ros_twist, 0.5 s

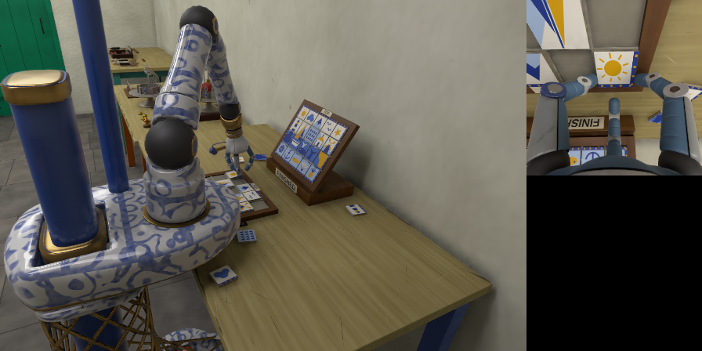R 373 356 36, 19 2 -98, 49 87 11, 48, tips 0 -35 147, 34 22 147, -18 11 143. Base. Camera -67 -715 626, 39 79 -47, 90 -43 4

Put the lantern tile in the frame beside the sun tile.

twist: {linear: {x: 0.000, y: -0.001, z: 0.003}, angular: {x: 0.00, y: 0.00, z: 0.00}}
gripper: {position: 0.073}
thumb: {thumb_x: 0.000, thumb_y: -0.016, thumb_z: 0.000}
index: {index_x: 0.010, index_y: 0.004, index_z: 0.000}
middle: {middle_x: -0.036, middle_y: 0.022, middle_z: 0.006}
cmd_vel: {linear: {x: 0.000, y: 0.000}, angular: {z: 0.000}}
